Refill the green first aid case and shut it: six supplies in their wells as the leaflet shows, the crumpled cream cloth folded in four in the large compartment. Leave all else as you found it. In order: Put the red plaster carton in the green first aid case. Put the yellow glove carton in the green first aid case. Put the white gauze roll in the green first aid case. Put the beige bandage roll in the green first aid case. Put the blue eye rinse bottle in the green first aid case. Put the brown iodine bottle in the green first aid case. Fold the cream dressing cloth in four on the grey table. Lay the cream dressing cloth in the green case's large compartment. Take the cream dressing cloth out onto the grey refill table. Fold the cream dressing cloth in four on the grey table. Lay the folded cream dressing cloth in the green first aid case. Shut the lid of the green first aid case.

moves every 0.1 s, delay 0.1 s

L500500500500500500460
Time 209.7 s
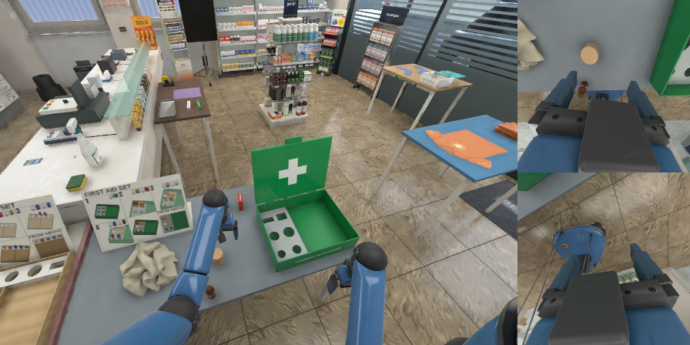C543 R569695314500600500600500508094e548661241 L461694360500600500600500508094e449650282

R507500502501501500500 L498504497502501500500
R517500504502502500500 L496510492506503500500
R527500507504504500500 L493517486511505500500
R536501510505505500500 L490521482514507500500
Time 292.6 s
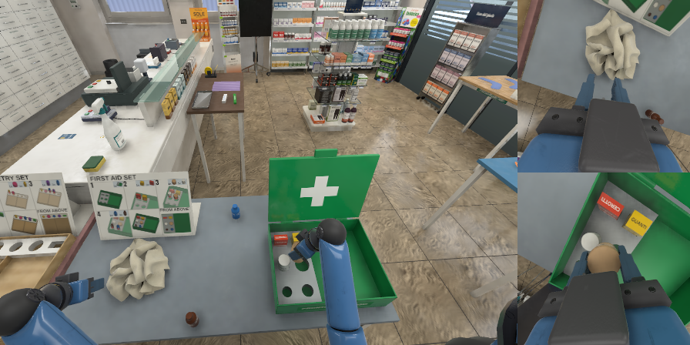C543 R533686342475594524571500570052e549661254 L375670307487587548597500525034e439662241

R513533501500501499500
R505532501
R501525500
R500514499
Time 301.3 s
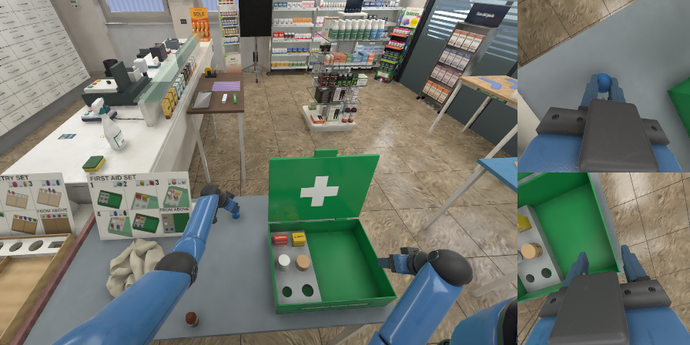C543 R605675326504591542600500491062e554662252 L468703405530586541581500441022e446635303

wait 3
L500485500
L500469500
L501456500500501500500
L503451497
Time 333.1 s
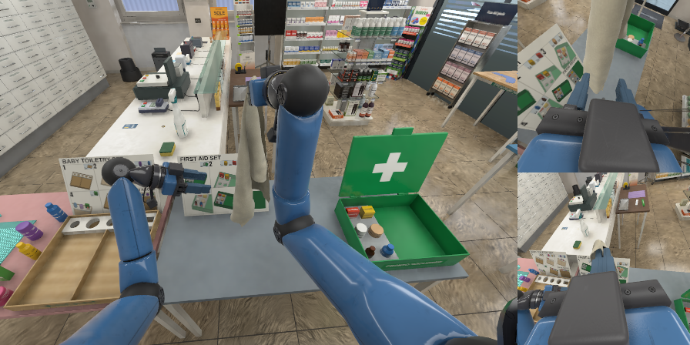C543 R495556384467534588594500534002e518614321 L455623367580550534539500408050e427645289

hold
hold
hold
hold
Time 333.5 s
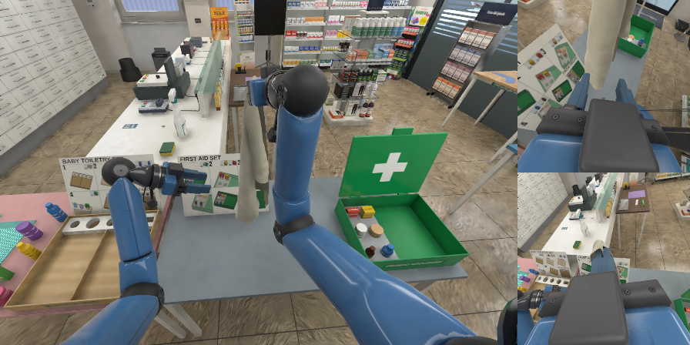C543 R495556384467534588594500534002e518614321 L455623367580550534539500408050e427645289

hold
hold
hold
hold
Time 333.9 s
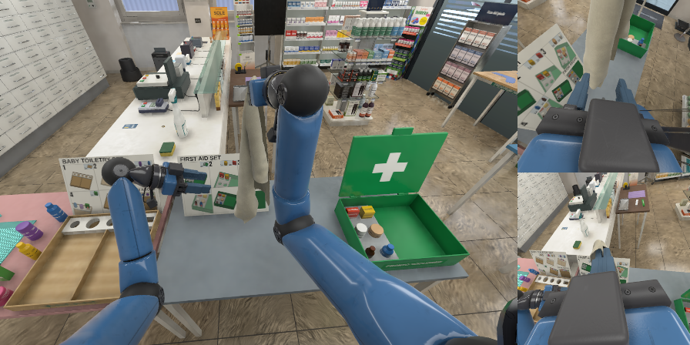C543 R495556384467534588594500534002e518614321 L455623367580550534539500408050e427645289

hold
hold
hold
hold
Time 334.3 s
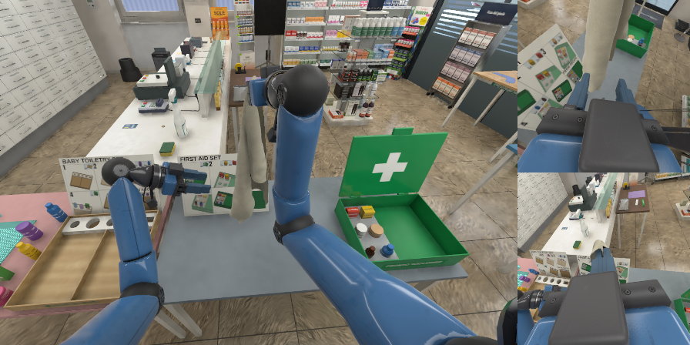C543 R495556384467534588594500534002e518614321 L455623367580550534539500408050e427645289

hold
hold
hold
hold
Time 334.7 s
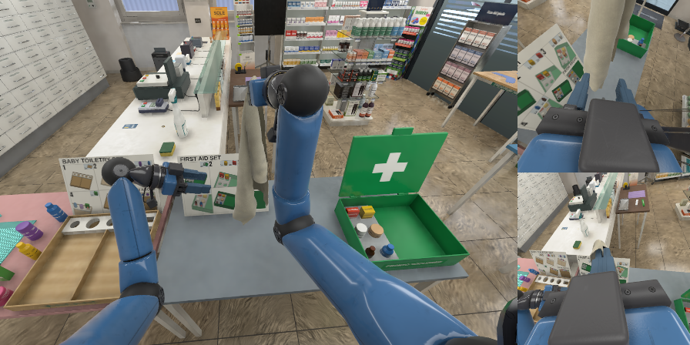C543 R495556384467534588594500534002e518614321 L455623367580550534539500408050e427645289

hold
hold
hold
hold
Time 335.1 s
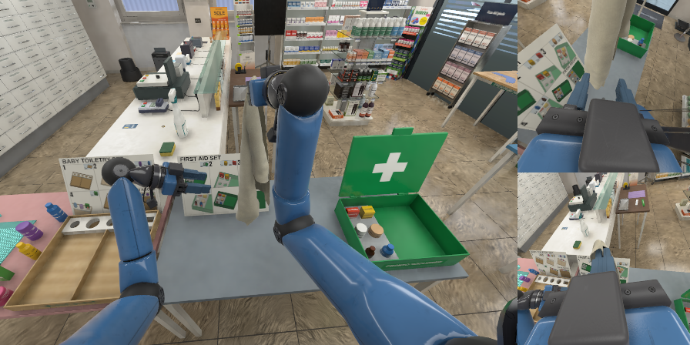C543 R495556384467534588594500534002e518614321 L455623367580550534539500408050e427645289

hold
hold
hold
hold
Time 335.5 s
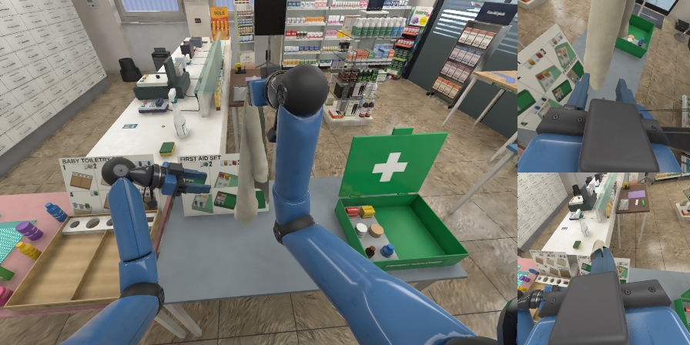C543 R495556384467534588594500534002e518614321 L455623367580550534539500408050e427645289

hold
hold
hold
hold
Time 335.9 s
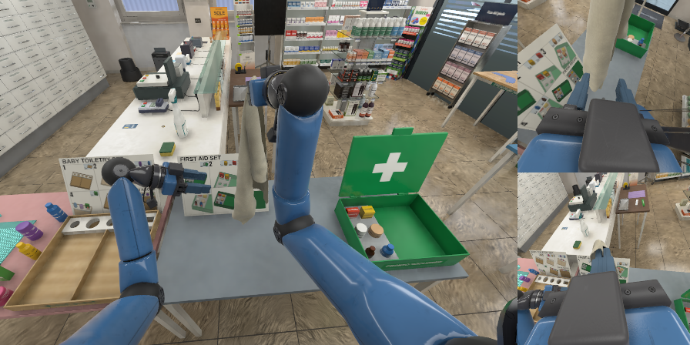C543 R495556384467534588594500534002e518614321 L455623367580550534539500408050e427645289

hold
hold
hold
hold
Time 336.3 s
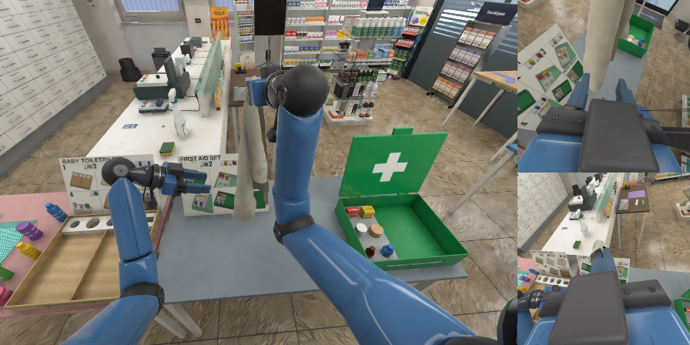C543 R495556384467534588594500534002e518614321 L455623367580550534539500408050e427645289

hold
hold
hold
hold
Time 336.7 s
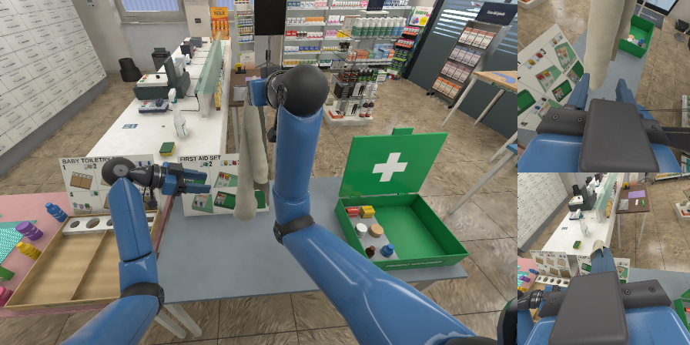C543 R495556384467534588594500534002e518614321 L455623367580550534539500408050e427645289

hold
L507505494502496498495
L515510487503492496500
L523514480504489495500
L527516477505486494500
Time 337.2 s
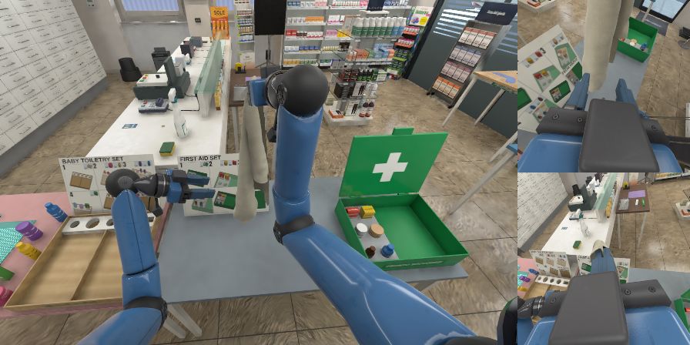C543 R495556384467534588594500534002e519614321 L460626364578546541546501411050e430649283

L529518475505485494500
L529518476505485493500
L528518480504485494500
L527519484504484494500
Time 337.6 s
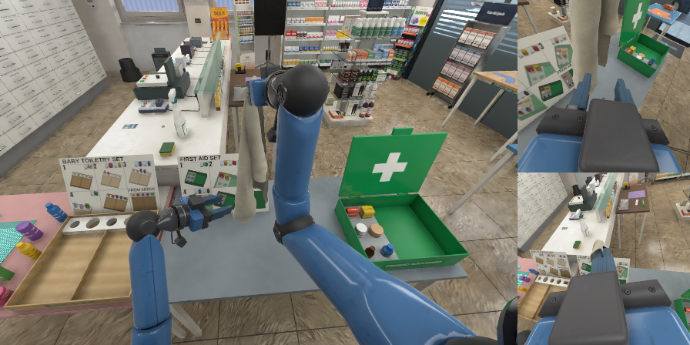C543 R495555384467534588594501534002e518614321 L472634354570536562566501424045e439660257

L527519489504484495500
L527519494503483496500
L527518500502483497500
L526518506502483498500
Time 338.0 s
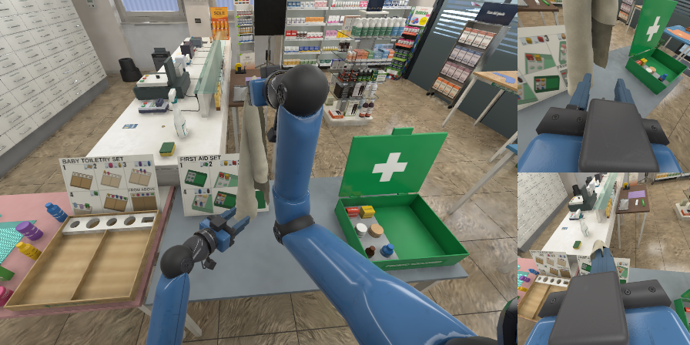C543 R495555384468534588594500534002e518614321 L484642350554528579583500444045e442662234

L526518512501483499500
L526518516501484500500
L525517518501484500500
L523515516500484500500
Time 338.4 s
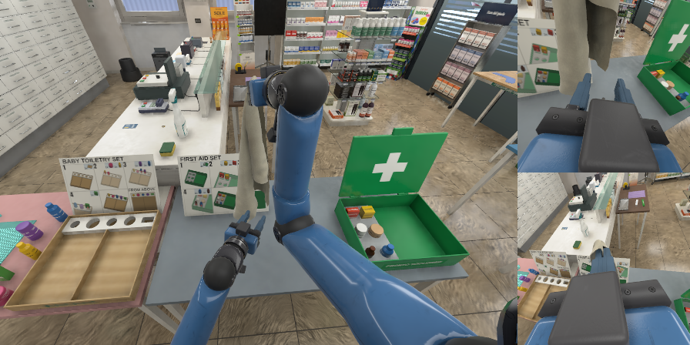C543 R495556384468534588594500534002e518614321 L496650356533526591594500466045e440662235

L518510512500487500500
L512507509500491500500
L505504505
hold
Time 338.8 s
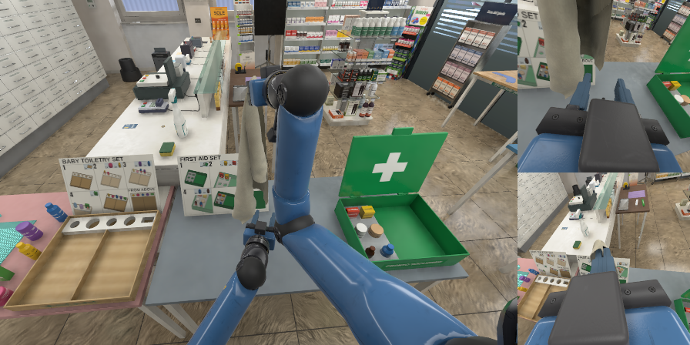C543 R495556384467534588594501534002e518614321 L503655361517526595598500482045e445662243

hold
hold
hold
hold
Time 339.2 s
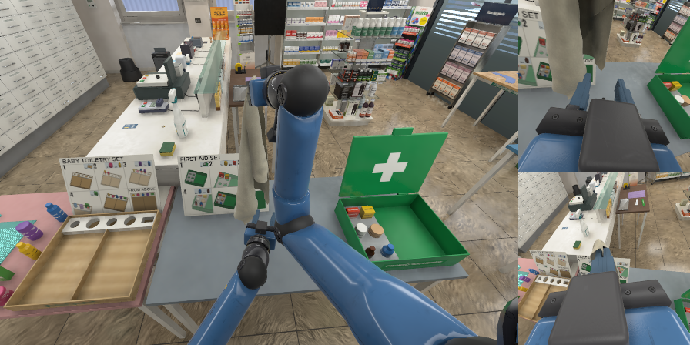C543 R495556384467534588594500534002e518614321 L503655361517526595598500482045e446661244

hold
hold
hold
hold
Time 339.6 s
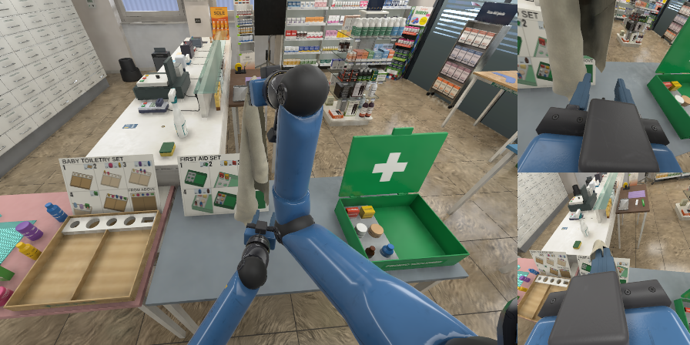C543 R495556384467534588594501534002e518614321 L503655361517526595598500482045e446661244

hold
hold
hold
hold
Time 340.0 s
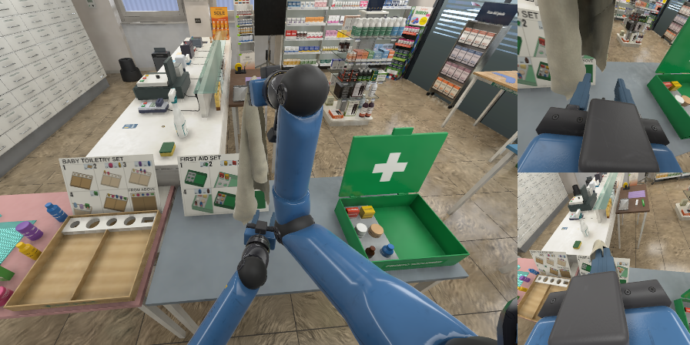C543 R495556384467534588594501534002e518614321 L503655361517526595598500482045e446661244

hold
hold
hold
hold
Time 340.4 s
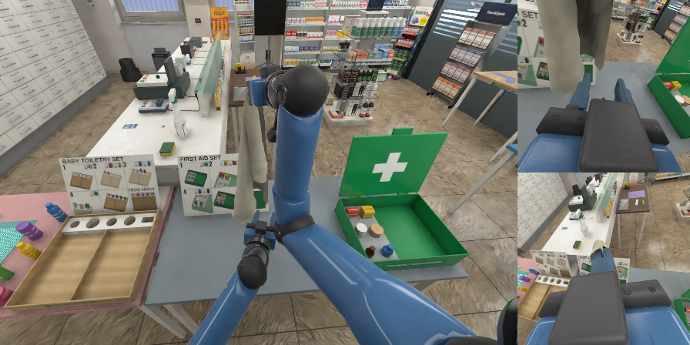C543 R495556384467534588594500534002e518614321 L503655361517526595598500482045e446661244

hold
hold
L502501511500500500497
L504504524
L505505532
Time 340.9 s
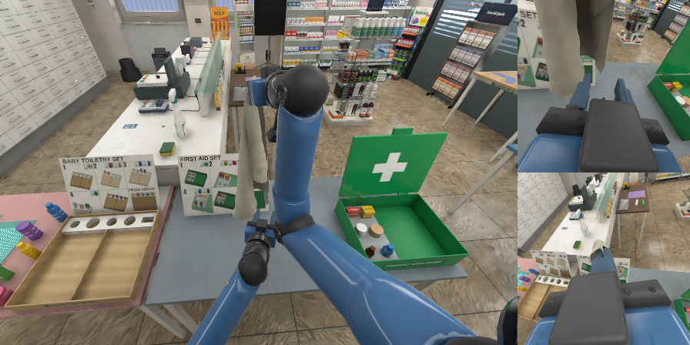C543 R495555384468534588594500534002e518614321 L503655364517526595598500482045e447661245

L506505533
L505504529
L503503521
L501501510
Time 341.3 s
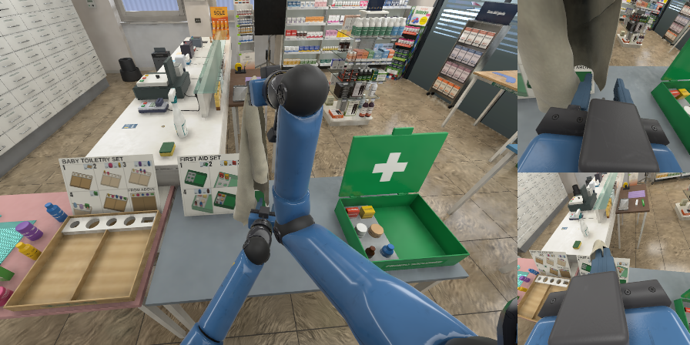C543 R495556384468534588594501534002e518614321 L505658377517526595598500482042e453660255

L500500502
hold
L500500500500500500460
L501500500500500500460
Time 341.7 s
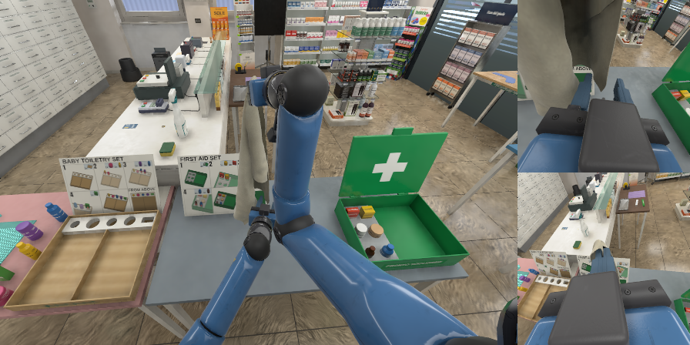C543 R495555384467534588594500534002e518614321 L506658379517526595598500482042e454659257

L501500500500500500460
L500499500500500500467
hold
L500499499
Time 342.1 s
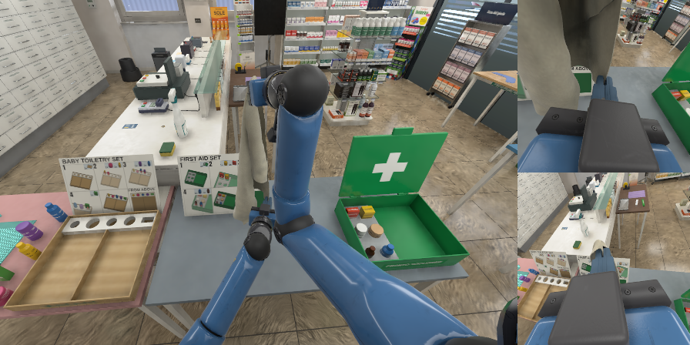C543 R495556384467534588594501534002e518614321 L506658379517526595598500482002e454659257

L500500499
hold
hold
hold
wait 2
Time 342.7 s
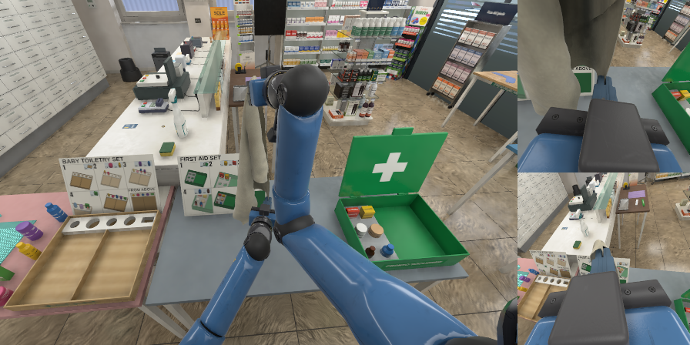C543 R495556384467534588594501534002e518614321 L506658379517526595598500482002e454659257

hold
hold
hold
hold
R500501504499505499500 L498497494
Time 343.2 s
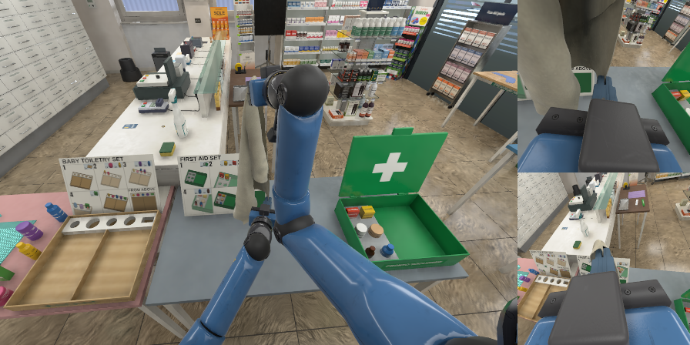C543 R495556384467534588594501534002e518614321 L506658379517526595598500482002e454659257

R501503509497509499500 L496495486499500500500
R500504512496513500500 L494493480497500500500
R501505513495515500500 L493491477497500501500
R502506514494516499500 L492490476497499501500
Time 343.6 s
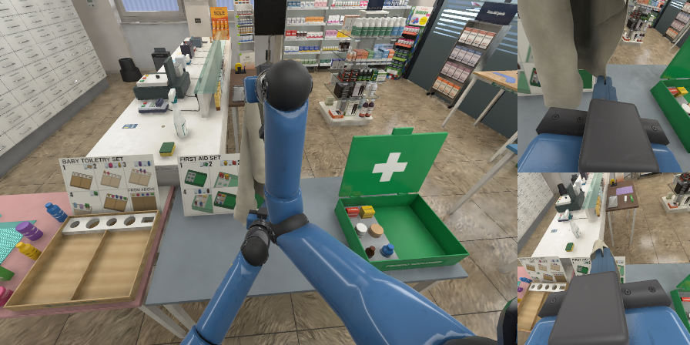C543 R495557388481539590598501520002e514613320 L504656373518529594598500482002e452660254

R504507515494517499500 L489488476497499501500
R507512514494516499500 L480484477497499501500
R511516513495513499500 L471479480496498500500
R513519510496508500500 L463476488496497500500
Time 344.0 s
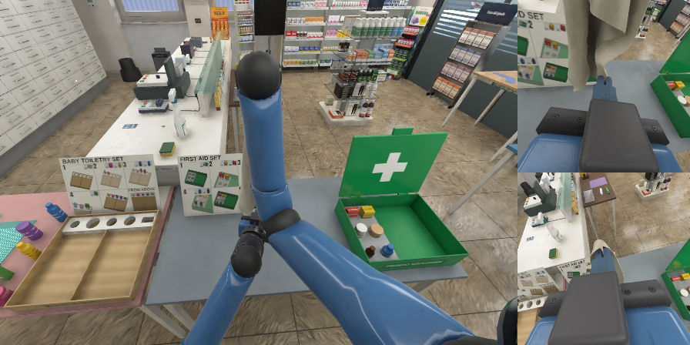C543 R497562395503547588600501497002e509609320 L497650362516533593599500483002e448661247

R516521506498504500500 L457475496497497501500
R518522503499500500500 L455475502497496501500
R518522502500498500500 L455475505497496500500
R518523501500497500500 L455475507498496500500
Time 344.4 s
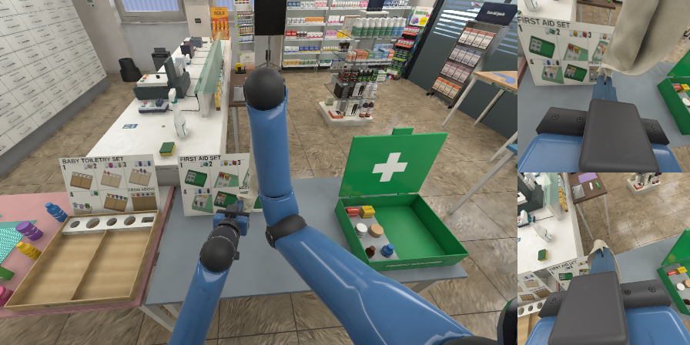C543 R504571397506550586600500493002e513614319 L478639361512538592599500488002e446661245

R519525501500497500500 L455476509498495501500
R520527501500497500500 L455477512498495501500
R521530501500496500500 L456477516499495500500
R523533502500496500500 L457479521499495500500
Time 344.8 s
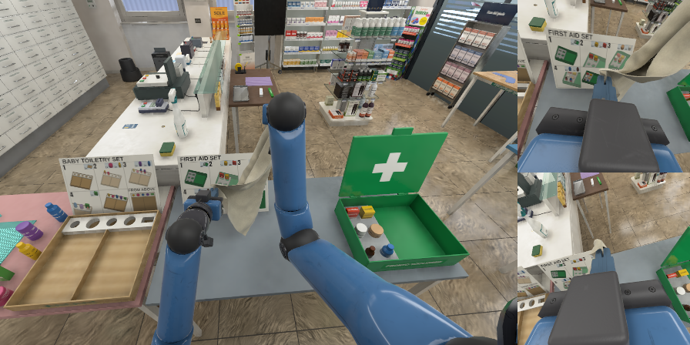C543 R513583398502550587600500497002e522624316 L459628365506541591600500493002e446660254

R525536502500497500500 L459481525499495500500
R527538502500497500500 L462483529499494500500
R527540502500496500500 L464485533500494500500
R526540502500496500500 L466486534500494501500
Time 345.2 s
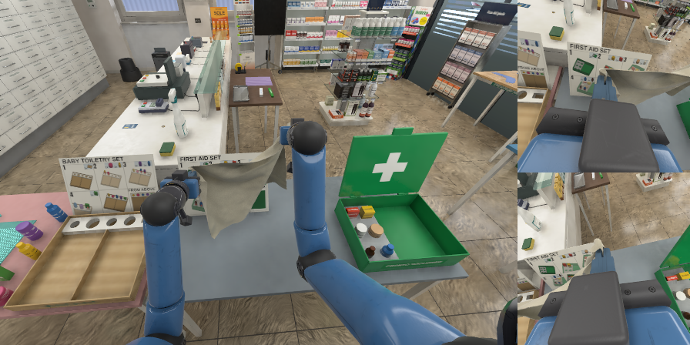C543 R524599399497550587600500503002e534636309 L441621377499543590600500501002e443657269

R525537501500496500500 L469487532500495500500
R520529501 L476490525500496500500
R514520500500499500500 L483493517501497500500
R507510500500499500500 L491496508501498500500
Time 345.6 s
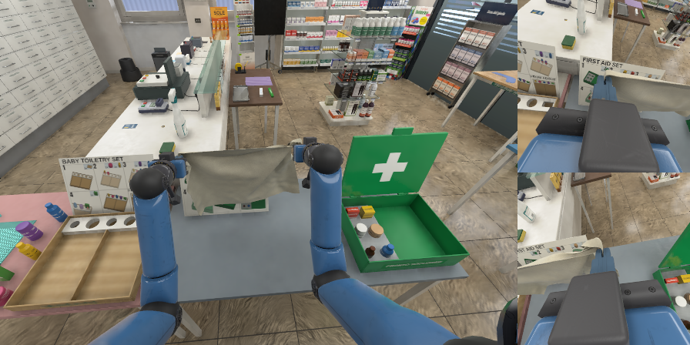C543 R533614400493550586600500508002e543646299 L429616389494543590600500507002e438650282

hold
R501500499
hold
hold
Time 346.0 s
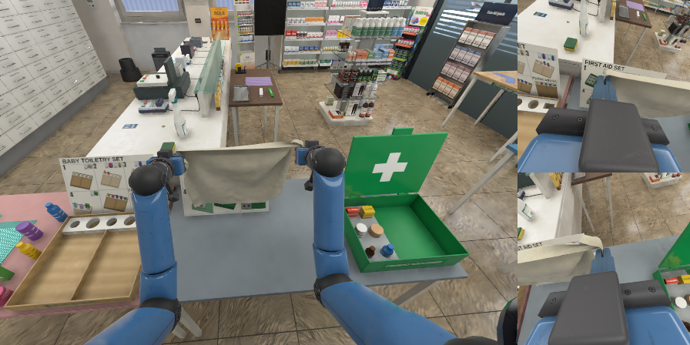C543 R535616400492550586600500509002e545647297 L428615391493542590600500508002e438650284

hold
hold
hold
hold
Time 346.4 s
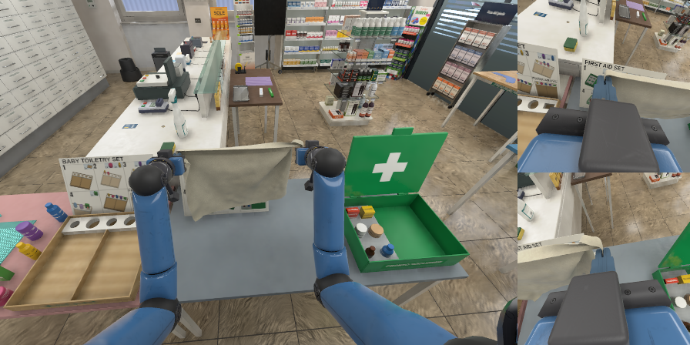C543 R535616400492550586600500509002e545647297 L428615391493542590600500508002e438650284

hold
hold
hold
hold
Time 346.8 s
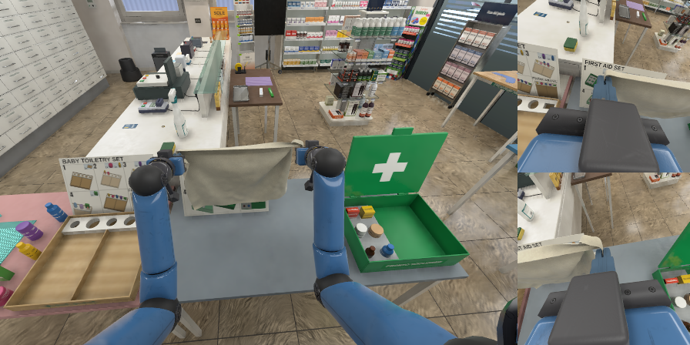C543 R535616400492550586600500509002e545647297 L428615391493542590600500508002e438650284

hold
hold
hold
hold
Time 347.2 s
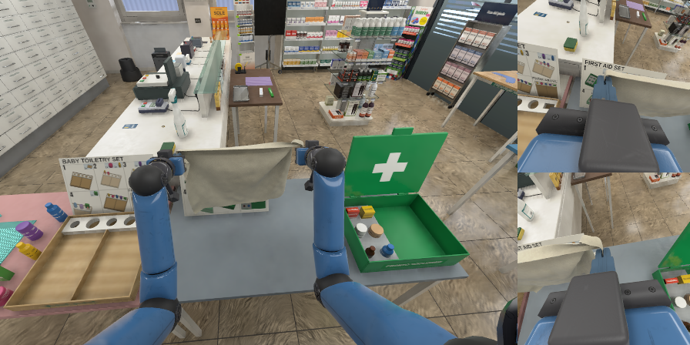C543 R535616400492550586600500509002e545647297 L428615391493542590600500508002e438650284

hold
hold
hold
hold
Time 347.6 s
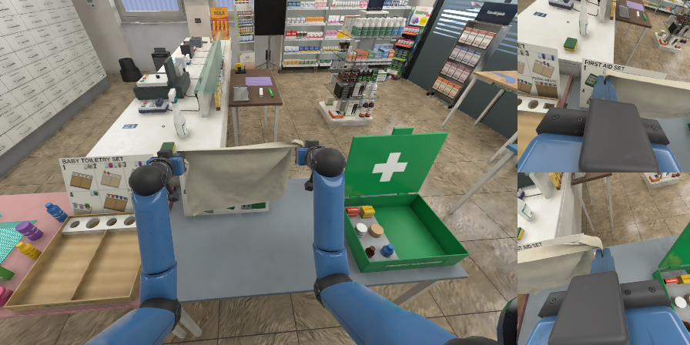C543 R535616400492550586600500509002e545647297 L428615391493542590600500508002e438650284

hold
hold
hold
hold
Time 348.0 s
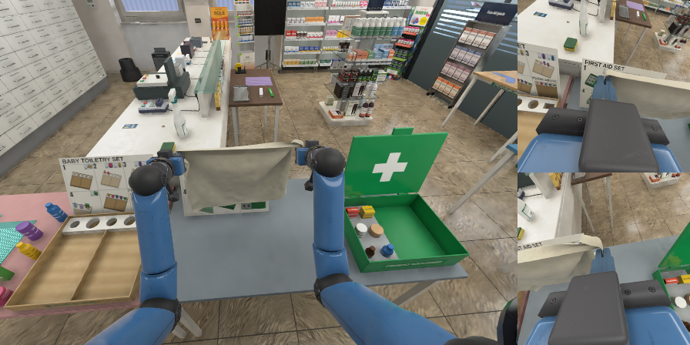C543 R535616400492550586600500509002e545647297 L428615391493542590600500508002e438650284

hold
hold
hold
hold
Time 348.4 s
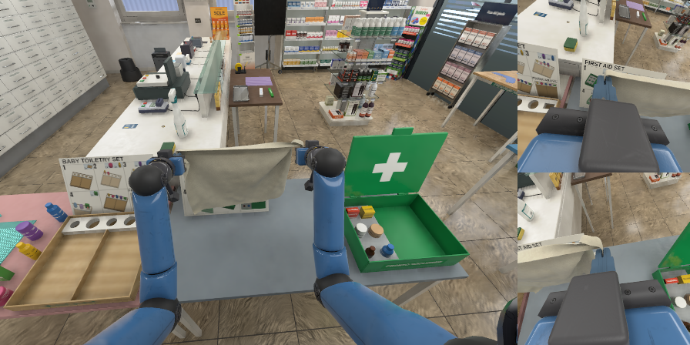C543 R535616400492550586600500509002e545647297 L428615391493542590600500508002e438650284

hold
hold
hold
hold
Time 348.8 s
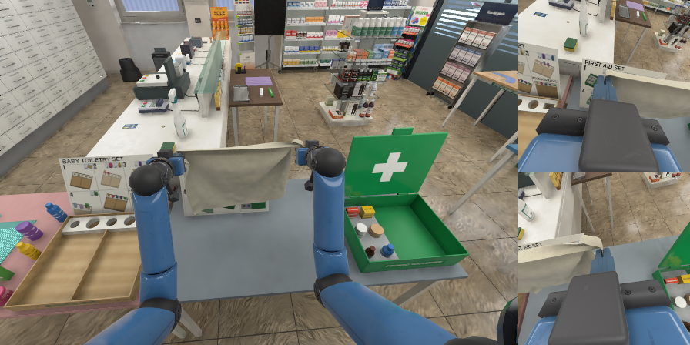C543 R535616400492550586600500509002e545647297 L428615391493542590600500508002e438650284

hold
hold
hold
hold
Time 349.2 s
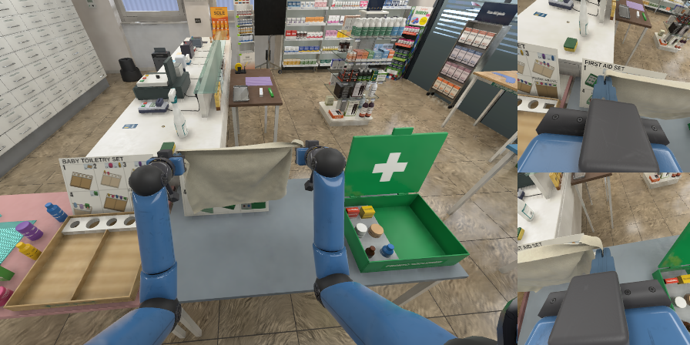C543 R535616400492550586600500509002e545647297 L428615391493542590600500508002e438650284

hold
hold
hold
hold
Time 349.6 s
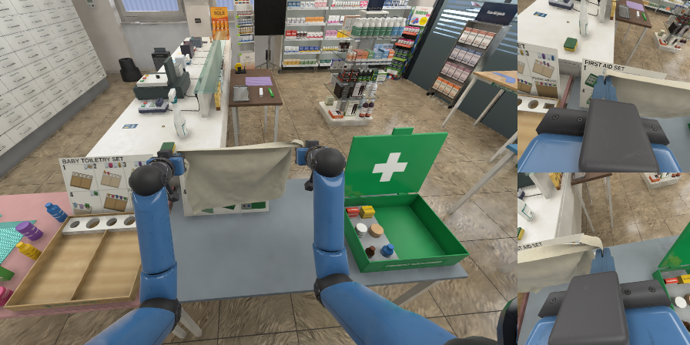C543 R535616400492550586600500509002e545647297 L428615391493542590600500508002e438650284

hold
hold
hold
R502505500496500500500 L502503500495499500500
R505512501491500499500 L505507501490499499500
